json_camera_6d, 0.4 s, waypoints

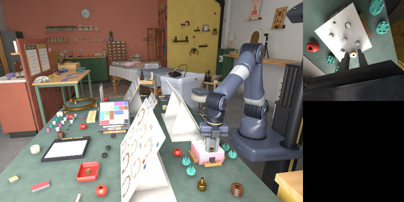R 270 214 842, 2 95 31, 100 1 -8, 27. Base. Camera 547, -3 -95 -31
{"arm": {"position": [0.270, 0.214, 0.842], "rotation": [0.076, -0.313, 0.947, 0.997, 0.007, -0.078], "gripper": 0.027}, "base": [0.000, 0.000, 0.000]}

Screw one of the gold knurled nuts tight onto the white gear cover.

{"arm": {"position": [0.270, 0.214, 0.842], "rotation": [-0.727, -0.198, 0.657, 0.686, -0.238, 0.687], "gripper": 0.027}, "base": [0.000, 0.000, 0.000]}
